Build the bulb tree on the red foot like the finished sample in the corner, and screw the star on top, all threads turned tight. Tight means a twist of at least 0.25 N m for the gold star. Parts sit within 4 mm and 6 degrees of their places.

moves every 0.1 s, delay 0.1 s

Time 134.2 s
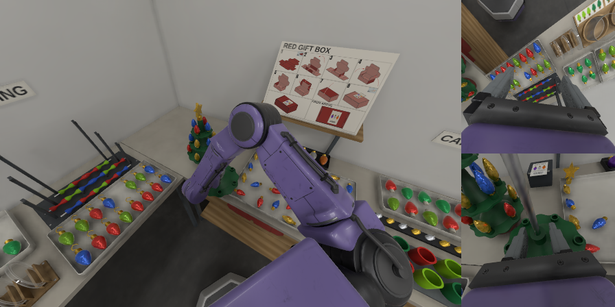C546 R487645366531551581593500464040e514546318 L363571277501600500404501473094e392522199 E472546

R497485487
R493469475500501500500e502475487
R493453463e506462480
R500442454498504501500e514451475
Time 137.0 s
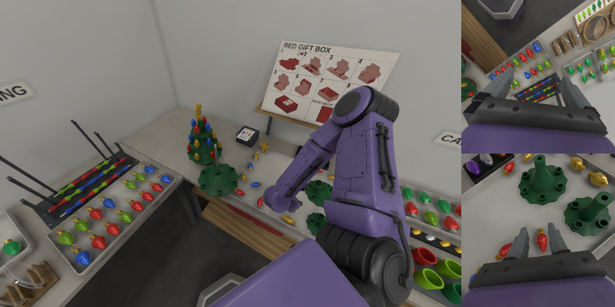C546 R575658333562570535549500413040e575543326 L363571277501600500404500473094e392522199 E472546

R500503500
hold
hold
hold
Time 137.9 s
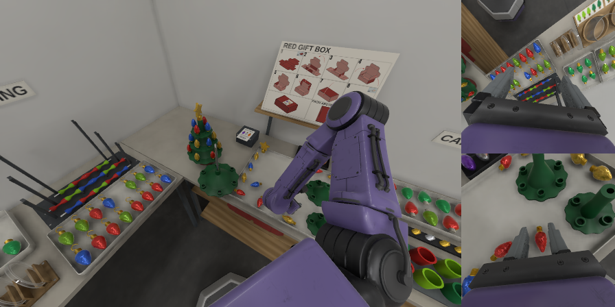C546 R575663333562571534548500412040e573549329 L363571277501600500404501473094e393522199 E472546

R500517499e495516507
R500512499e497513504
R500508499500500500495
R500505500
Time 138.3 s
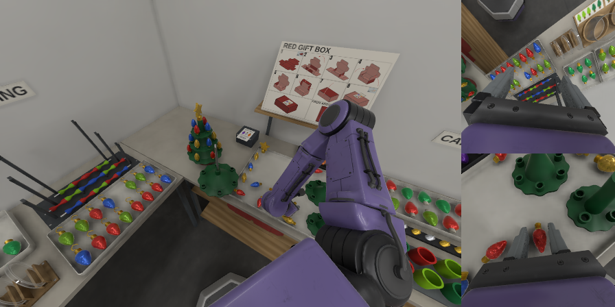C546 R575668333562571534548499412040e572554331 L363571277501600500404501473094e392522199 E472546

R500502500500500500495
hold
R500500500500500500495
hold
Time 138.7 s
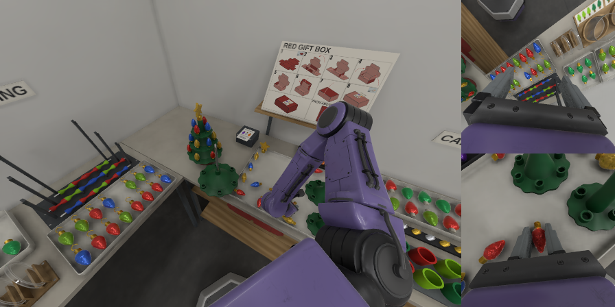C546 R575669333562571534548499412028e572554331 L363571277501600500404501473094e392522199 E472546

R500499500
R499492501
R498482504500500501495
R491470517501501504500e516469485
R483461531501502508500e524462477
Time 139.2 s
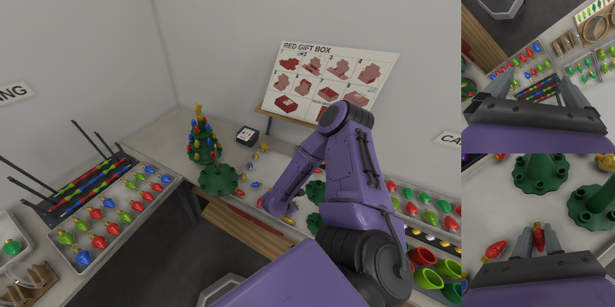C546 R575666333562571534548500412028e573550329 L363571277501600500404500473094e392522199 E472546

R472459543502504514500e533463471
R463462547503505520500e535470470
R455467541503507528500e542482468
R450472532503509533500e546493468
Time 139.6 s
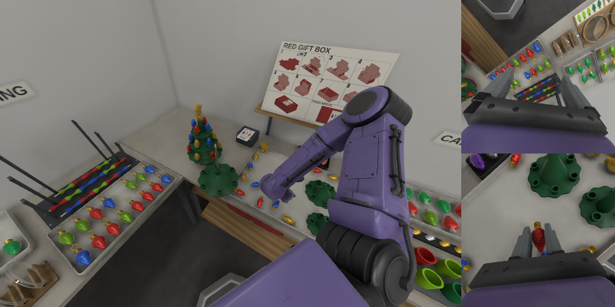C546 R568656344555577533545506411028e581541323 L363571277501600500404501473094e392522199 E472546

R447478522502510537500
R446482515501511539500
R445486513500512540500
R444489514499512540500e538530483
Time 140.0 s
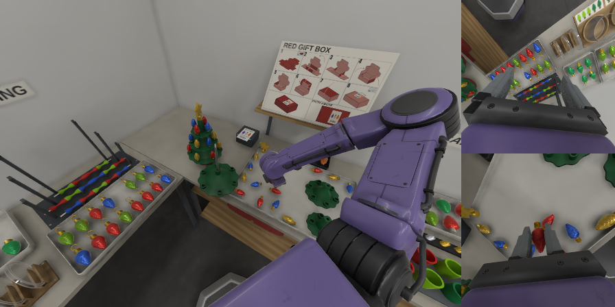C546 R553648352527591531530522407028e594540313 L363571277501600500404501473094e392522199 E472546

R443491518497513540500e532537489
R442493522496513539500e524542496
R442495527494513539500
R443497530493512538500
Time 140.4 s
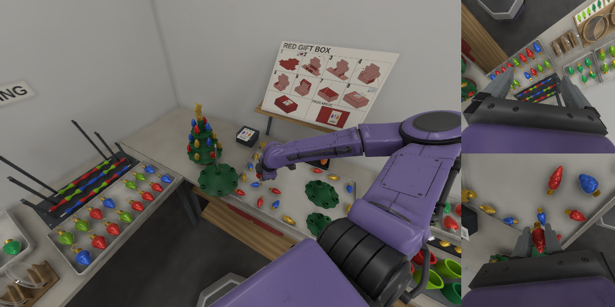C546 R533645358487596527504527404028e605552310 L363571277501600500404501473094e392522199 E472546

R443498533491512538500
R444500533490511537500
R448502532490510535500
R453504529491509531500
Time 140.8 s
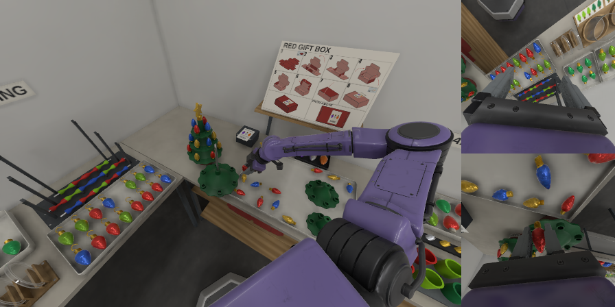C546 R516645367454586521483515403028e602558315 L363571277500600500404500473094e392522199 E472546

R464507523492507524500
R475509517494506517500
R485510509
R492509504498502506500
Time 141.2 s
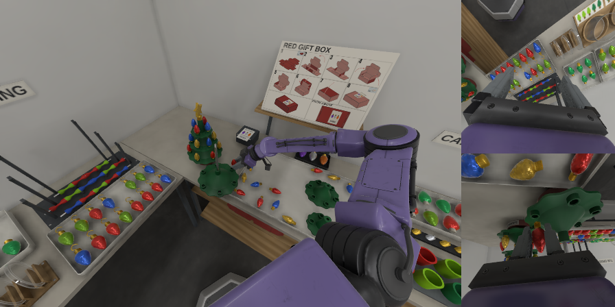C546 R505646374436574519474502403028e598564320 L363571277500600500404500473094e393521199 E472546

hold
hold
hold
hold
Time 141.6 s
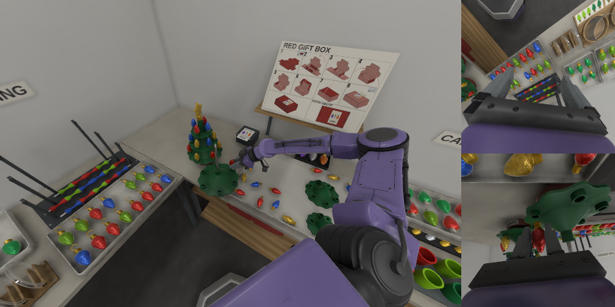C546 R504648375433572519473500404028e597566320 L363571277501600500404501473094e392522199 E472546

hold
hold
R500502501501499499500
R501505502502498498500
R501507502502497498500
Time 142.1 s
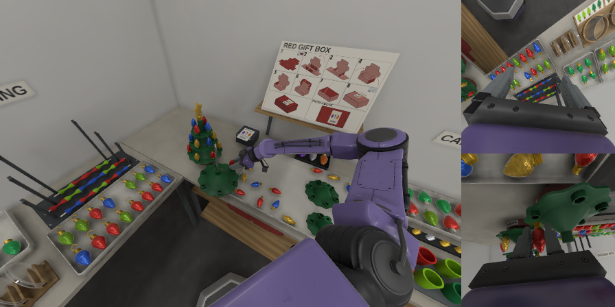C546 R504649375433572519474501404028e597566320 L363571277501600500404501473094e392522199 E472546

R500508501502498499500
R500508500
R500508500
R500507500
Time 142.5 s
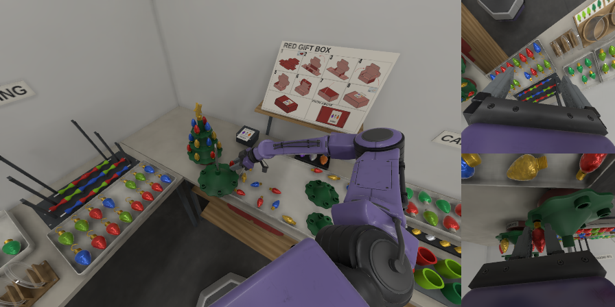C546 R504651376434573519475502403028e596567321 L363571277501600500404501473094e392522199 E472546

R500508500
R500508500
R500508500
R501507500
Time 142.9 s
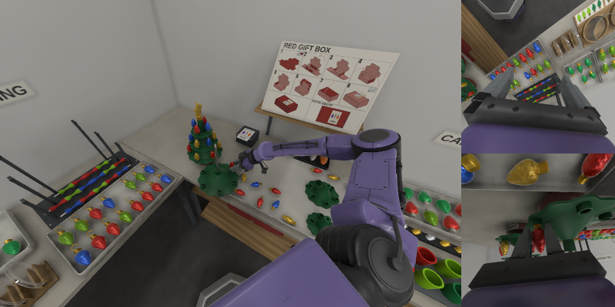C546 R504653376434572519475503403028e596568322 L363571277501600500404501473094e393522199 E472546

hold
hold
hold
hold
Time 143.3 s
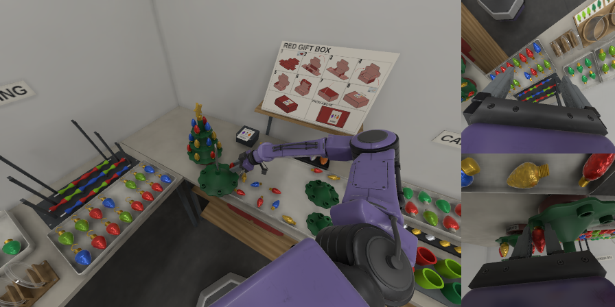C546 R504654376433572519475503403028e596569322 L363571277501600500404501473094e393522199 E472546

hold
R500501500500500500512
hold
hold
hold
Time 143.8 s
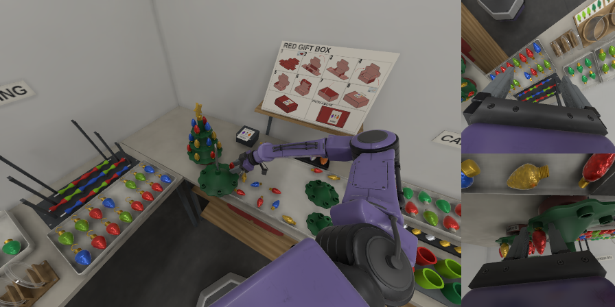C546 R504655376433572519475503403040e596569322 L363571277501600500404501473094e392522199 E472546

R501495500
R504487499499500499500
R509476501496504498500
R517465505491511495500
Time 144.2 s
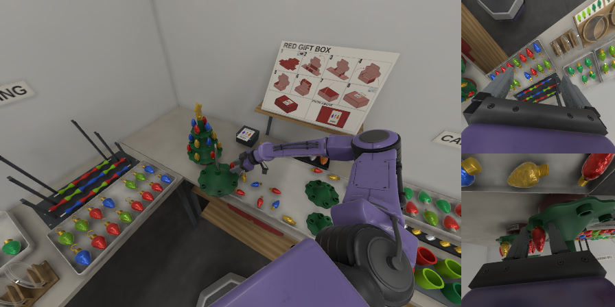C546 R505652375434573519475502403040e597567321 L363571277501600500404501473094e393521199 E472546

R523462511486520493500
R528467516482527490500e499466494
R529477520480532488500e489463499
R530485523479536487500
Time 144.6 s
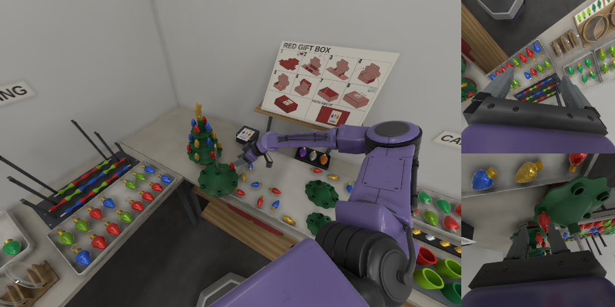C546 R511642379443580520457491410040e598560319 L363571277501600500404500473094e392522199 E472546

R529492525481538487500
R529496526483540488500
R529499526485540488500
R529502527487541488500
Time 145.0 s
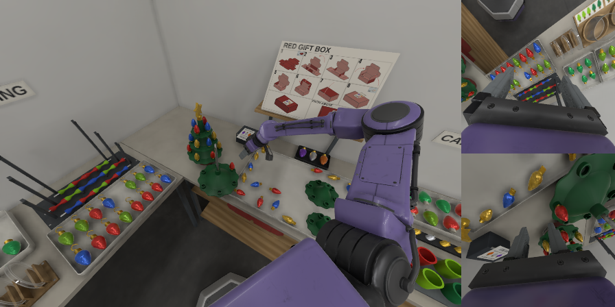C546 R521640387465591522421483441040e588546321 L363571277500600500404500473094e393521199 E472546

R529506528490541488500
R529511530492542488500e452486513
R530517533494542489500
R531525536497541489500
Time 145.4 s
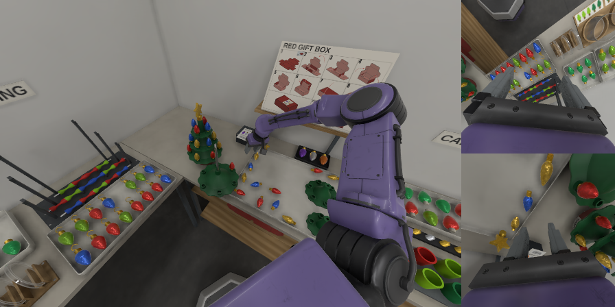C546 R530643396486596523402490482040e574541325 L363571277500600500404500473094e393522199 E472546

R531534537499536491500
R528542537500527492500
R523543532500518495500
R517539525501510497500
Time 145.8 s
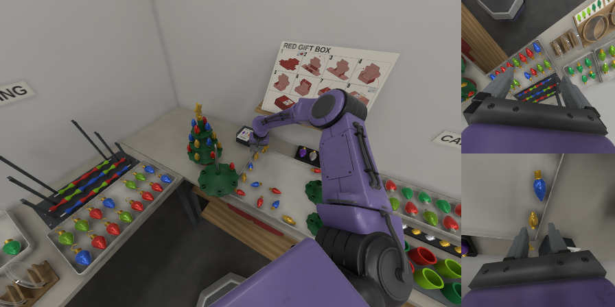C546 R539654407503597523401499515040e562550331 L363571277500600500404500473094e393522199 E472546

R512529517501505499500
R507519510
R504510505
hold
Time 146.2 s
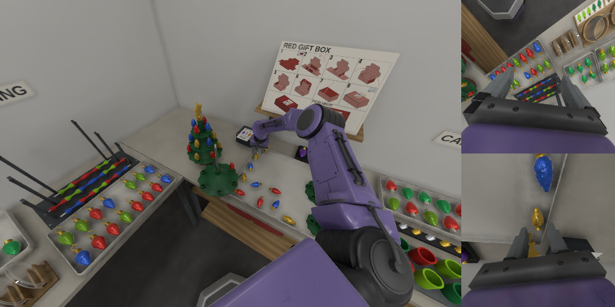C546 R541661411505597523402500520040e559557334 L363571277501600500404500473094e392522199 E472546

hold
hold
hold
R500505501500505500500
R500509502500510500500
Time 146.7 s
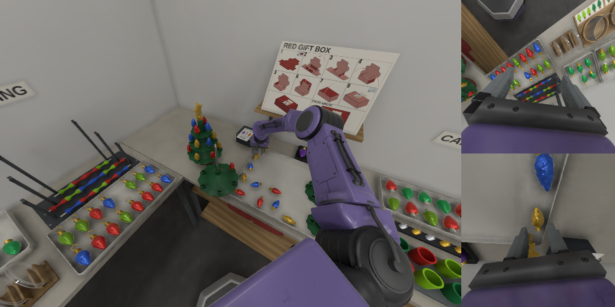C546 R542662411505597523402500520040e559558334 L363571277501600500404501473094e392522199 E472546

R500513502500510500500
R500513502
R502511500
R505506499
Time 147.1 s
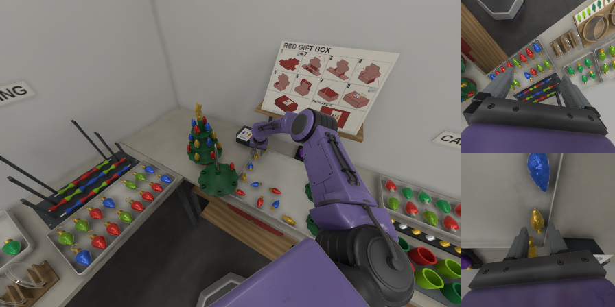C546 R542665412507597523404500529040e556562335 L363571277501600500404501473094e393522199 E472546

R507503497
R509501497
R510500497
R510500497
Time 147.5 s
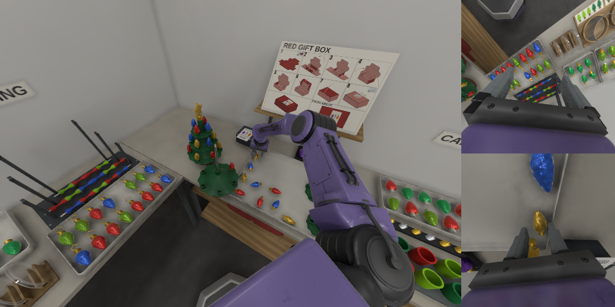C546 R543666411507597523404500529040e557561335 L363571277501600500404501473094e392522199 E472546

R508500498
R506500498
R502502499
R500505500
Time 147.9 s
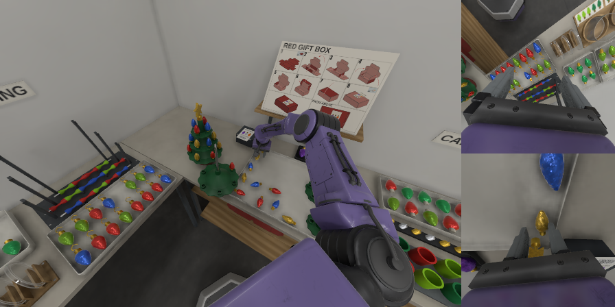C546 R546666411507597523404500529040e559560334 L363571277501600500404501473094e392522199 E472546

R499509500
R500512500
R501514500
R503514499499500499495
